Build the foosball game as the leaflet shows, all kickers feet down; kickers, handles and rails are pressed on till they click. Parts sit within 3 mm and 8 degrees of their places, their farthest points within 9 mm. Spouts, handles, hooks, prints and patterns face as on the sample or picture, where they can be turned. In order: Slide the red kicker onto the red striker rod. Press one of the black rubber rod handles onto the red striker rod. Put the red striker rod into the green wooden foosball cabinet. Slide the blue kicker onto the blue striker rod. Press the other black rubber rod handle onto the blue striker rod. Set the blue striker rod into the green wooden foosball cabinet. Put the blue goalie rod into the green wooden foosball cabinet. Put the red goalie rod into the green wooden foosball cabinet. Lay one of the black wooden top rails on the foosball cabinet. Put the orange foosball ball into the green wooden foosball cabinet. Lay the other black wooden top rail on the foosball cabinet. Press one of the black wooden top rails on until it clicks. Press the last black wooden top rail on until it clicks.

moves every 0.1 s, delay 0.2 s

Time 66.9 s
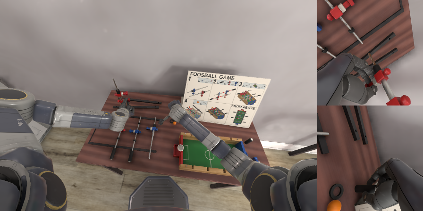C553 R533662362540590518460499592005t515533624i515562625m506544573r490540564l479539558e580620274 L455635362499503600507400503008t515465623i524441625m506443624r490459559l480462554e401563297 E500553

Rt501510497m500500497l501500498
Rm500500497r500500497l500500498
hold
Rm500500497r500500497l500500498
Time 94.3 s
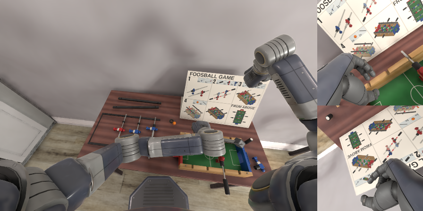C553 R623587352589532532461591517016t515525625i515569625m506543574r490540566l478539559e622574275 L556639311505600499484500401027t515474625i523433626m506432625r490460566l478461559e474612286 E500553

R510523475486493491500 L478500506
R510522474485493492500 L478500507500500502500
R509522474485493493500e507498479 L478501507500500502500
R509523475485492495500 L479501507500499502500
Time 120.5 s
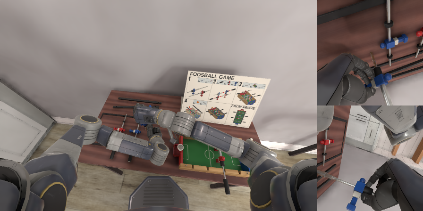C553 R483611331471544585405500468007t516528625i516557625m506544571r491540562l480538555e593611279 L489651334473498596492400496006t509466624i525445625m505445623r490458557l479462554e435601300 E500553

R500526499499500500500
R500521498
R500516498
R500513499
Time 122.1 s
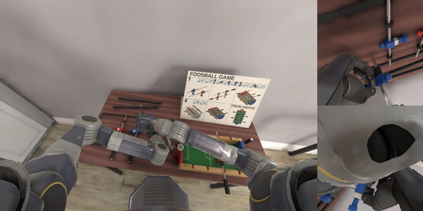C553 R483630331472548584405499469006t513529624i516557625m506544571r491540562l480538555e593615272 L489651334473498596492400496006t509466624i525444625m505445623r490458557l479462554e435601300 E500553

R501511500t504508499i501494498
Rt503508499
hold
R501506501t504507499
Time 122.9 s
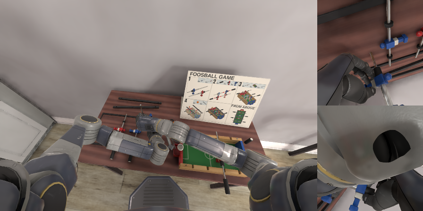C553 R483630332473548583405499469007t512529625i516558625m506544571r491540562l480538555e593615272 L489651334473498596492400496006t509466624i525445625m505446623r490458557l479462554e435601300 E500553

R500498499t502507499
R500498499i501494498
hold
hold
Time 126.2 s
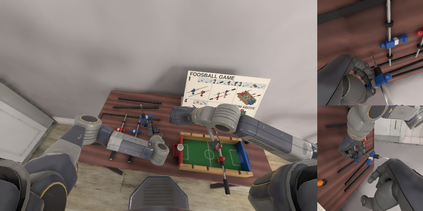C553 R529616327500571571402516485017t515524624i515570626m506543574r490540566l478539559e622585266 L489651334473498596492400496006t509466624i525445625m505446623r490458557l479462554e435601299 E500553

R549507500491501500500
R549510499491499501500
R549512499491498501500
R548514498492498502500
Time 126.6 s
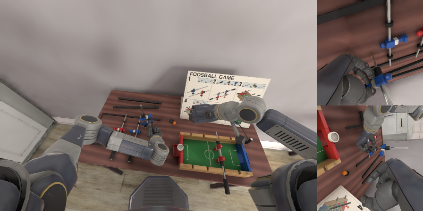C553 R552618327503580559402516485017t515524624i515570626m506543574r490540566l478539559e629574251 L489651334473498596492400496006t509466624i525445625m505446623r490458557l479462554e434601300 E500553

R547515497494498502500
R547516497495498502500e498504486
R547517496495498502500e498503491
R547518494495498502500e498505494
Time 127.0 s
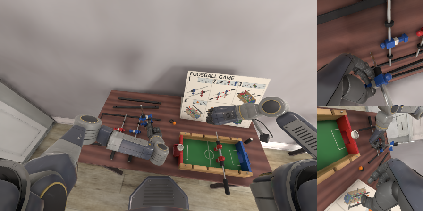C553 R573625326499586550403510480017t515524624i515570626m506543574r490540566l478539559e629576239 L489651334473498596492400496006t509466624i525445625m505446623r490458557l479462554e434601300 E500553

R546519493496498502500e498505497 L499500499
R546519492497498502500e498505499
R545519491498498502500e499503501
R545519489498499502500
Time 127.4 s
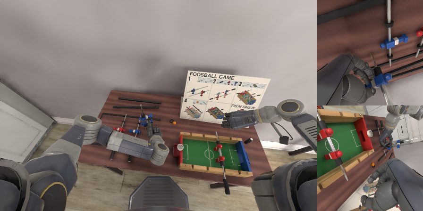C553 R595634324494589544403505477017t515524624i515570626m506543574r490540566l478539559e628578235 L489651334473498596492400496006t509466624i525445625m505446623r490458557l479462554e434601300 E500553

R545519488
R545519487499500501500
R544518486e500502508
R539516487500501500500e501499508
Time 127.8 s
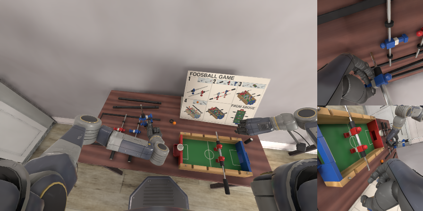C553 R615643319490590542403501475017t515524624i515570626m506543574r490540566l478539559e627580236 L489651334473498596492400496006t509466624i525445625m505446623r490458557l479462554e434601300 E500553

R532513488501502500500e501500507
R523509491
R514505493
R506502496
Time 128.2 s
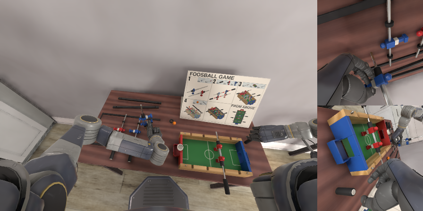C553 R631649314489590543403499477017t515524624i515570626m506543574r490540566l478539559e627581239 L489651334473498596492400496006t509466624i525445625m505446623r490458557l479462554e434601300 E500553

hold
hold
hold
hold
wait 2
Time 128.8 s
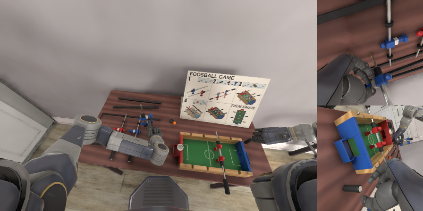C553 R634651313490590543403500477017t515524624i515570626m506543574r490540566l478539559e627582240 L489651334473498596492400496006t509466624i525445625m505446623r490458557l479462554e434601300 E500553

hold
R498503500
R498508500
R498512500
R499515499
R500515499
R499514499
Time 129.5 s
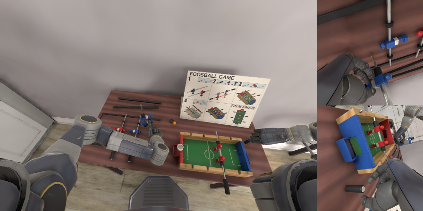C553 R634654313490590543403500477017t515524624i515570626m506543574r490540566l478539559e626583241 L489651334473498596492400496006t509466624i525445625m505446623r490458557l479462554e434601300 E500553

R499511499
R499508499
R499504499
hold
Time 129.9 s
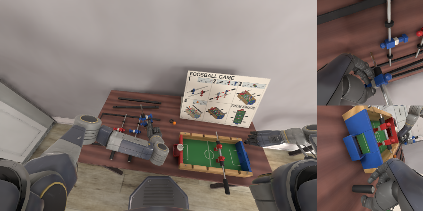C553 R634661313490590543403500477017t515524624i515570626m506543574r490540566l478539559e625587243 L489651334473498596492400496006t509466624i525445625m505446623r490458557l479462554e434601300 E500553

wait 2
Rt500505500i500493500
hold
Ri500493499
Rt500504500i501493499
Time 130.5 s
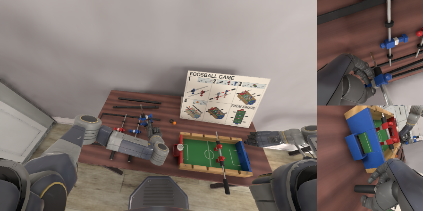C553 R634662313490590543403500477016t515525624i515569626m506543574r490540566l478539559e624587244 L489651334473498596492400496006t509466624i525445625m505446623r490458557l479462554e434601300 E500553

Rt500504500i501494500
hold
Ri500498499
Rt501507498i501494497m500500498r500501498l501500499
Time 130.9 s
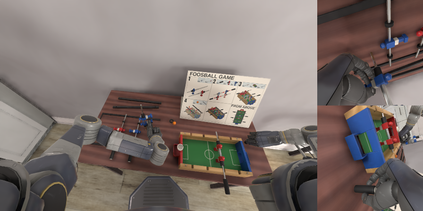C553 R634662313490590543403500477007t515529624i516561626m506544574r490540566l478539559e624587244 L489651334473498596492400496006t509466624i525445625m505446623r490458557l479462554e434601300 E500553

Rt501511497i501490496m500500497r500500497l501500497
hold
Rt501512497i502489497m500500497r500500497
Rm500500497r500500497l501501498
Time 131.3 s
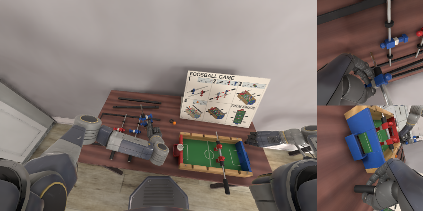C553 R634662313490590543403500477006t515531624i516560625m506544572r490540564l479539558e624587244 L489651334473498596492400496006t509466624i525445625m505446623r490458557l479462554e434601300 E500553

Rm500500497l501501498
Rm500500497r500500497l500501498
hold
Rm500500497r500501497l500500498
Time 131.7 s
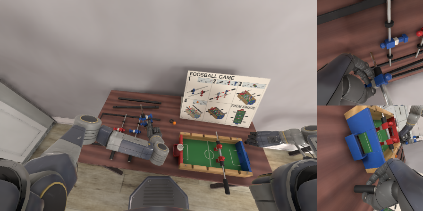C553 R634662313490590543403500477006t515531624i516560625m507544568r490540561l479540555e624587244 L489651334473498596492400496006t509466624i525445625m505446623r490458557l479462554e434601300 E500553

hold
Rm500500497r500501498l500501498
hold
Rr500501499l501499501
Rl501499501
hold
Rl501499501
hold
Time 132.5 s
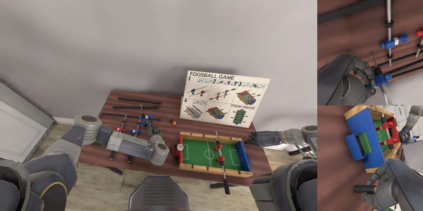C553 R634662313490590543403500477006t515531624i516560626m507544564r490542557l479539553e624587244 L489651334473498596492400496006t509466624i525445625m505446623r490458557l479462554e434601300 E500553

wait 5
R499497499
R499494499
R499488499e503492497
R499483499
R499483499
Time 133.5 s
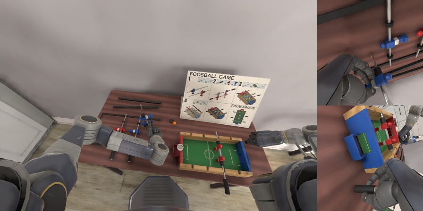C553 R634660313490590543403500477006t515531624i516560626m507544564r490542557l479539553e624587243 L489651334473498596492400496006t509466624i525445625m505446623r490458557l479462554e434601300 E500553

R499486499
R499492499
hold
R499499499
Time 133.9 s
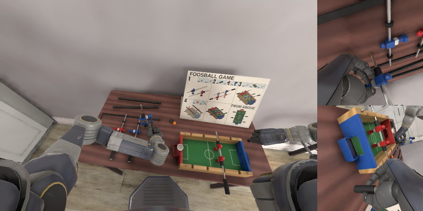C553 R634654313490590543403500477006t515531624i516560626m507544564r490542557l479539553e626584241 L489651334473498596492400496006t509466624i525445625m505446623r490458557l479462554e434601300 E500553

hold
R498499500
R494496502499501499500
R489491505499502498500
R480485510499503498500
R472480514499505497500e503492492
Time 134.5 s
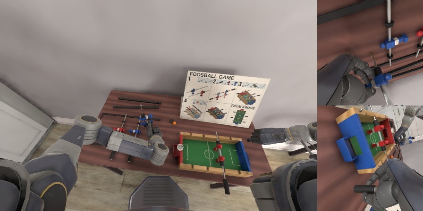C553 R633654314490590542403500477006t515531624i516560626m507544564r490542557l479539553e626583240 L489651334473498596492400496006t509466624i525445625m505446623r490458557l479462554e434601300 E500553

R464476516499506496500e503491492
R458474517499506497500e503490495
R455473517500506498500e503491497
R453474514502505498500e502493498
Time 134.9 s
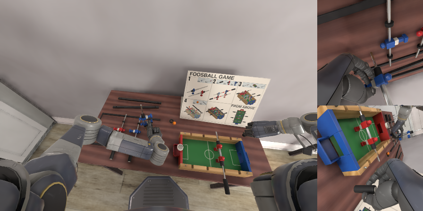C553 R622646320498591541401505484006t515531624i516560626m507544564r490542557l479539553e627580236 L489651334473498596492400496006t509466624i525445625m505446623r490458557l479462554e434601300 E500553

R452475512503505498500e502493499
R451476510503505499500e502494501
R451477508504505500500e502495504
R450478506505504501500e502494506
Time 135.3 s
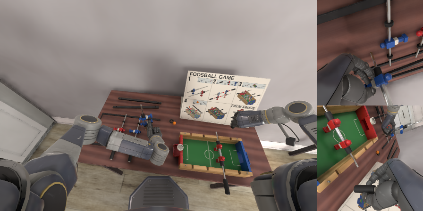C553 R602635327505591542401509492006t515531624i516560626m507544564r490542557l479539553e628576235 L489651334473498596492400496006t509466624i525445625m505446623r490458557l479462554e434601300 E500553

R450479504505504501500
R450480503505504501500
R449480502505504502500e503493517
R449481501505503502500e504490521
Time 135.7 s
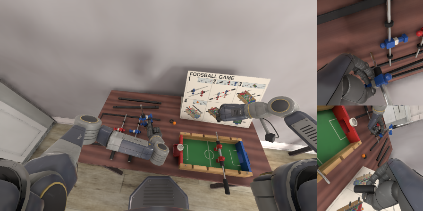C553 R580625330508588547400509500006t515531624i516560626m507544564r490542557l479539553e629573238 L489651334473498596492400496006t509466624i525445625m505446623r490458557l479462554e434601300 E500553

R449482500505503502500
R449482499505503503500
R450482499504503503500
R450482498504503503500
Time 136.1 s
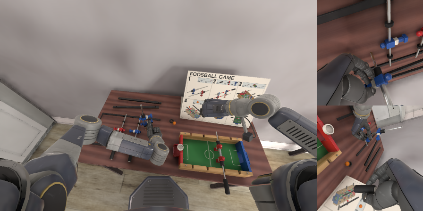C553 R558617331508584553400506505006t515531624i516560626m507544564r490542557l479539553e630569247 L489651334473498596492400496006t509466624i525445625m505446623r490458557l479462554e434601300 E500553

R450483498503504503500
R450483498502504503500
R449482499502503503500
R449481499501503502500e466502561
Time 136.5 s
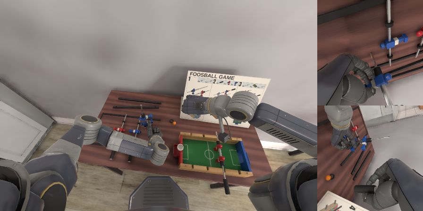C553 R536609331507582557401502510006t515531624i516560626m507544564r490542557l479539553e627571266 L489651334473498596492400496006t509466624i525445625m505446623r490458557l479462554e434601300 E500553

R449480499499504502500e460495561
R449480500498504502500e453490557
R449480502496504502500e448486551
R450479503494503501500e446483543
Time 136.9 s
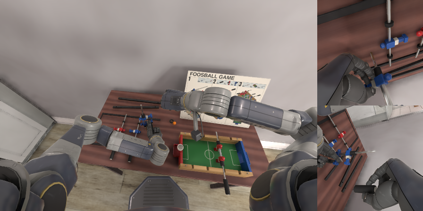C553 R514601331508581558401498515006t515531624i516560626m507544564r490542557l479539553e612572292 L489651334473498596492400496006t509466624i525445625m505446623r490458557l479462554e435601299 E500553

R453481503493503501500e449484533
R459485503493503501500e456485524
R469492502494502500500 Le500498503
R479498501496502500500
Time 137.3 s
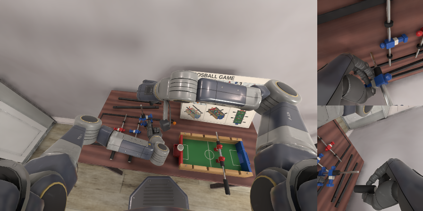C553 R493593332509586550402498521006t515531624i516560626m507544564r490542557l479539553e589566311 L489651334473498596492400496006t509466624i525445625m505446623r490458557l479462554e435601299 E500553

R490502501498501500500
R497505500499500500500
hold
hold
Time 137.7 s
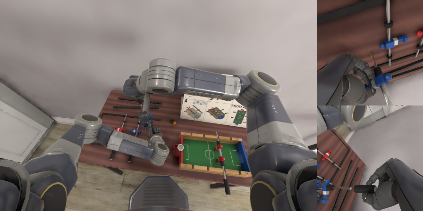C553 R483591333511590543403500524006t515531624i516560626m507544564r490542557l479539553e578562316 L490651334473498596492400496006t509466624i525445625m505446623r490458557l479462554e435600300 E500553

hold
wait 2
R501500498
hold
R501500499
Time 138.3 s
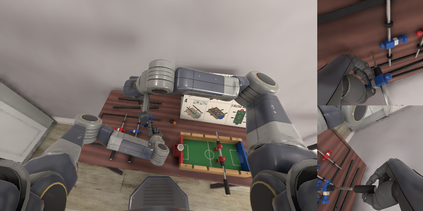C553 R483592333511590543403500524006t515531624i516560626m507544564r490542557l479539553e577563316 L489651334473498596492400496006t509466624i525445625m505446623r490458557l479462554e435600300 E500553

hold
hold
R500500499
R500502499
R500503499
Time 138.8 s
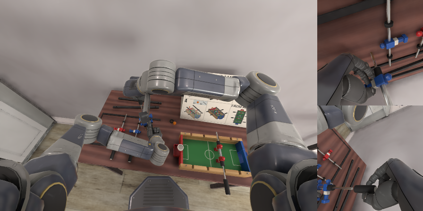C553 R483592333511590543403500524006t515531624i516560626m507544564r490542557l479539553e578563315 L489651334473498596492400496006t509466624i525445625m505446623r490458557l479462554e435600300 E500553

R500504498499500501500
R500505498
R501505499
R501505499
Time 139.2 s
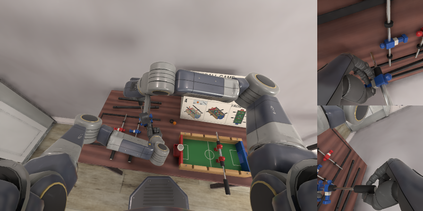C553 R483594333510590542403500524006t515531624i516560626m507544564r490542557l479539553e578564315 L489651334473498596492400496006t509466624i525445625m505446623r490458557l479462554e435600300 E500553

R500506499
R500505499
R500503499
R500501499
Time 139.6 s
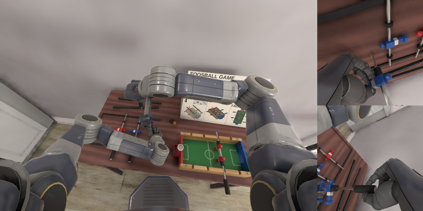C553 R483597333510590542403500524006t515531624i516560626m507544564r490542557l479539553e579566315 L489651334473498596492400496006t509466624i525445625m505446623r490458557l479462554e435600300 E500553

hold
hold
R500502499
R500505499
R500508499
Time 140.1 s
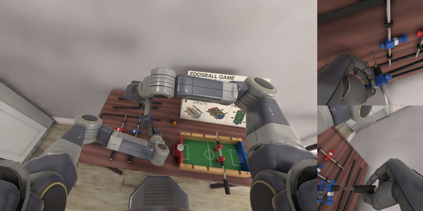C553 R483598333510590542403500524006t515531624i516560626m507544564r490542557l479539553e579567315 L489651334473498596492400496006t509466624i525445625m505446623r490458557l479462554e435600300 E500553

R500510498
R500510498
R500507499
hold
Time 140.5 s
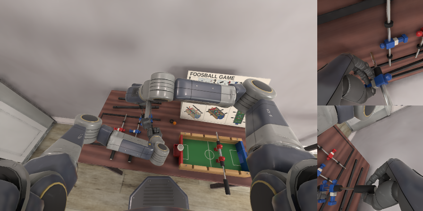C553 R483602333510590542403500524006t515531624i516560626m507544564r490542557l479539553e579569314 L489651334473498596492400496006t509466624i525445625m505446623r490458557l479462554e435600300 E500553

hold
R500504499
R500507499
R501509499
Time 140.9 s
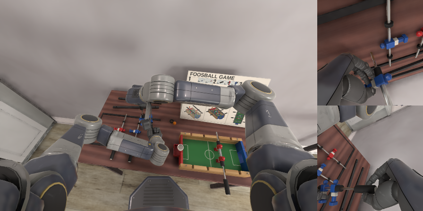C553 R483603333510590542403500524005t515531624i516560626m507544564r490542557l479539553e579570314 L489651334473498596492400496006t509466624i525445625m505446623r490458557l479462554e435600300 E500553

R501512499
R501515499
R501513500
R501514499i501494498l500499501
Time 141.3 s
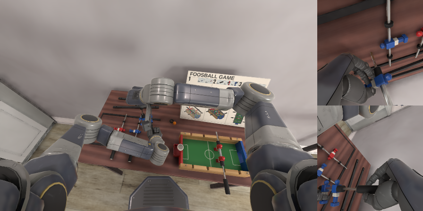C553 R483605333510590543403499524005t512532624i516559625m507544563r490542557l479539553e579572314 L489651334473498596492400496006t509466624i525445625m505446623r490458557l479462554e435600300 E500553

R501515499t504510498
hold
hold
R501500499t505509498e502495501
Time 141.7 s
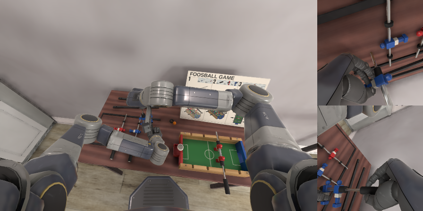C553 R483608333510590543403499524005t510532624i516559625m507545563r490542557l479538554e579573313 L489651334473498596492400496006t509467624i525445625m505445623r490458557l479462554e435600300 E500553

R501494498t504509498i501496499e501492502
R501491499e501495501
R500490499
R500491499t500506498
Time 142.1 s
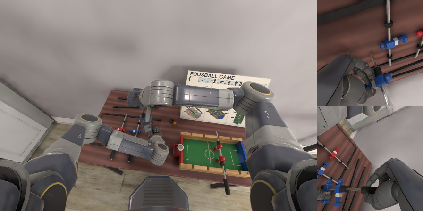C553 R483606333510590542403500524004t514533624i516559625m507544564r490542557l479538554e580571313 L489650334473498596492400496006t509467624i525445625m505446623r490458557l479462554e435600300 E500553

R500494499t498503499
Rt498500500i500499500
R500498499t498499500i500501500
hold
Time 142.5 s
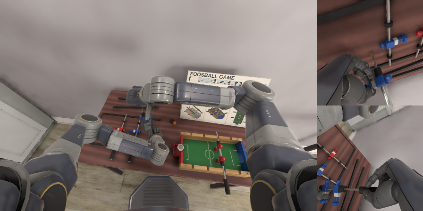C553 R483604333510590542403500524000t515538623i517556624m507544564r490542557l479538554e580570314 L489650334473499596492400496006t509467624i525446625m505446623r490458557l479462554e435600300 E500553

R500499499
hold
R500500499
Rt500499500
R500501499t500498500i500502500
Rt500496500i500504500
Rt500495500i500505500
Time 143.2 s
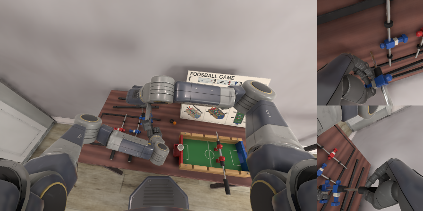C553 R483604333510590542403500524000t514537623i517557624m507544564r490542557l479538554e580570314 L489651334473499596492400496006t509467624i525446625m505446623r490458557l479462554e435600300 E500553

Rt501490501i499509501m500498503r500498503l500500502
Rm500499507r500499506 L500499499501500500500
Ri498506501m500500508r500499506l500501504
Rr500499503
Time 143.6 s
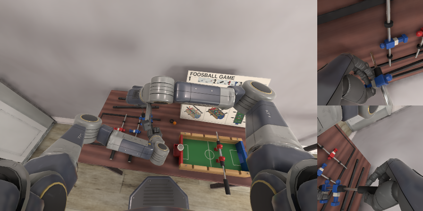C553 R483604333510590542403500524007t514531623i517563625m507543564r490541558l479538555e580570314 L489651334473499596492400496006t509467624i525445625m505446623r490458557l479462554e435600300 E500553

R500498499m500500502r500500502l501501503
R500495499m499500503r500500502
R500490499
R500481498r500500502
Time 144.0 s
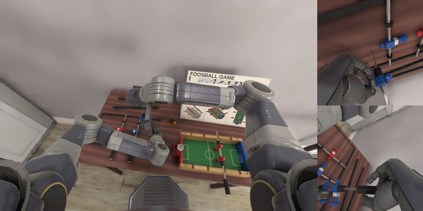C553 R483604333510590542403500524016t515525624i515569626m507543572r490540563l479539558e580570314 L489650334473498596492400496006t509467624i525445625m505446623r490458557l479462554e435600300 E500553

R500473498m500501501
R503473499
R509477499
R521483499e521492494
